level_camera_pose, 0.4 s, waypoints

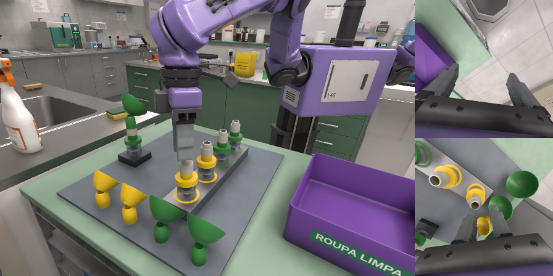R -40 208 371, 1 100 -6, 29 -6 -96, 30. L 593 89 515, 0 100 0, 98 0 20, 94. Base. Camera 371, 2 44 90, 100 -4 0
R490552343501600494529494404030 L648522379500600500598500520094 B500500500

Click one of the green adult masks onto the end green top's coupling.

R485552330495597475481474405030
